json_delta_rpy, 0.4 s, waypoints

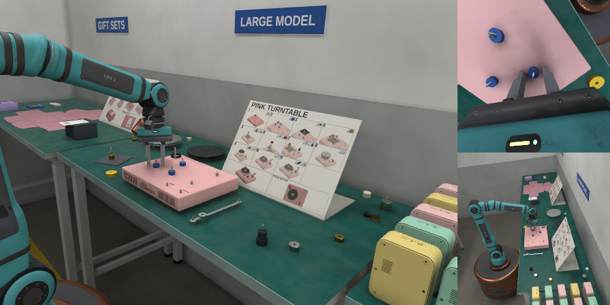R 360 340 68, 4 -16 -99, -97 -23 0, 34. Base. Camera 579 -756 460, 2 95 -30, 100 -1 3

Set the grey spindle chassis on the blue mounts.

{"arm": {"position": {"x": -0.6, "y": 1.3, "z": 26.7}, "rotation": {"roll": 0.0, "pitch": 0.3, "yaw": 0.0}}, "base": {"forward": 0.2, "left": 0.0, "turn_left": 0.0}}
